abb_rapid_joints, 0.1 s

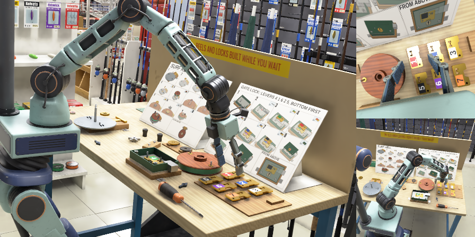R joints 34 41 -16 92 42 41 -79, 513 -380 918, 36 2 -93, 6 -100 1, 79. Torso joints 358. Base. Camera -475 -1557 1480, 53 81 -27, 85 -52 9
MoveAbsJ [34.0,41.0,-15.9,91.8,41.7,40.9,-78.6], vmax, fine, tool0;
g_MoveTo 78.9;
Set_torso [357.6];
Set_base [0.0,0.0,0.0];

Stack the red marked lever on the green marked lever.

MoveAbsJ [34.1,41.6,-15.3,92.2,42.2,39.8,-79.2], vmax, fine, tool0;
g_MoveTo 48.9;
Set_base [-0.1,0.0,0.0];
